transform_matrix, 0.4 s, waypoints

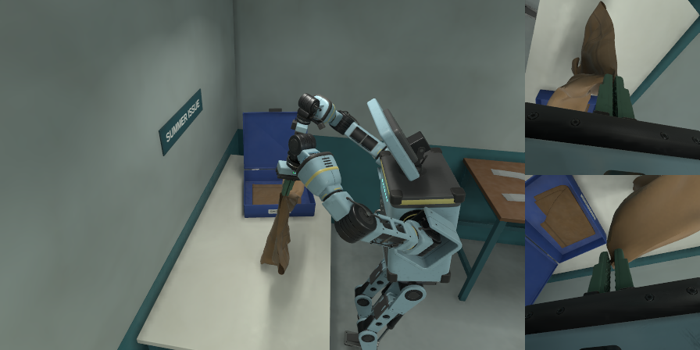R 497 -184 547, 21 0 -98, 1 100 0, 8. L 503 195 551, 22 0 -97, 93 30 21, 3. Base. Camera 426 1208 1292, 13 -82 -55, -99 -16 1
right matrix: -0.977 0.007 0.213 0.497 0.007 1.000 -0.003 -0.184 -0.213 -0.001 -0.977 0.547; gripper: 0.008
left matrix: -0.291 0.930 0.224 0.503 0.954 0.299 -0.001 0.195 -0.068 0.213 -0.975 0.551; gripper: 0.003
base: 0.000 0.000 0.000

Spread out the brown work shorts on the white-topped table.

right matrix: -0.979 0.006 0.202 0.501 0.006 1.000 -0.003 -0.184 -0.202 -0.002 -0.979 0.542; gripper: 0.005
left matrix: -0.300 0.930 0.212 0.507 0.952 0.307 0.002 0.196 -0.063 0.202 -0.977 0.546; gripper: 0.001
